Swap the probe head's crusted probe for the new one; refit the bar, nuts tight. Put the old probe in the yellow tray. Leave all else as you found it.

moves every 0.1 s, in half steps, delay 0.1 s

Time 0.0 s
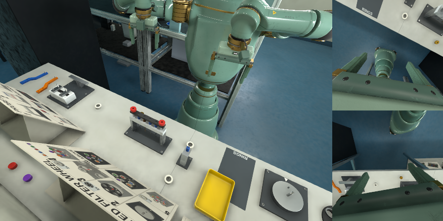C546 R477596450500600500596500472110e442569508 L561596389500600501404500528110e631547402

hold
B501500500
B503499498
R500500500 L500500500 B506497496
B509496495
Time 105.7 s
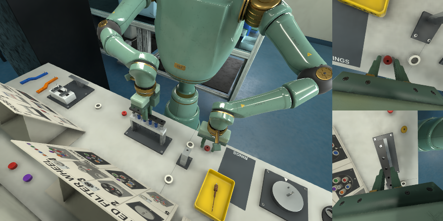C546 R488624361500600499547500588017e447572421 L553659350500600501408500539035e616572360

hold
hold
L498500499500500500464
hold
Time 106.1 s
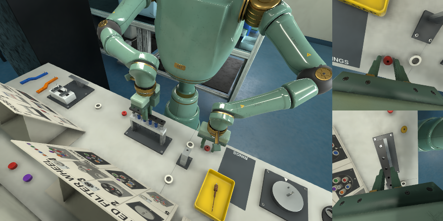C546 R488624361500600499547500588017e447572421 L553659350500600501408500539021e616572360

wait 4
R501506503
R503504503
hold
R499500502
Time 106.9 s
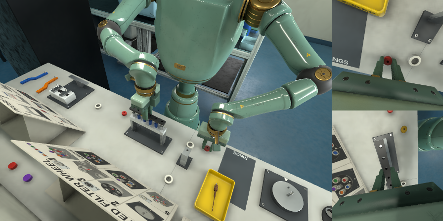C546 R488624361500600500547500588017e447572421 L553659350500600501408500539021e616572360

hold
R497498501
R496498500
hold
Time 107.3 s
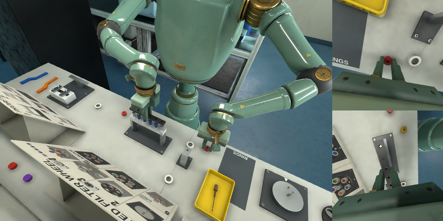C546 R488624361500600500547500588017e446572421 L553659350500600501408500539021e616572360

hold
R498502499
R500504500
hold
hold
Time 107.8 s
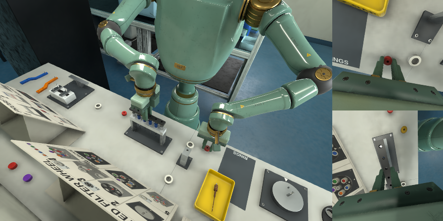C546 R488625361500600500547500588017e447572422 L553659350500600501408500539021e616572360

hold
R499506502
R499512502
R500514500
R500514500
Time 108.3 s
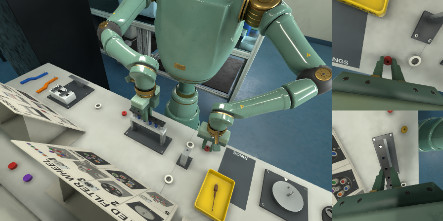C546 R488627361500600500547500588017e447574422 L553659350500600501408500539021e616572360

R500512500
R500508500
hold
hold
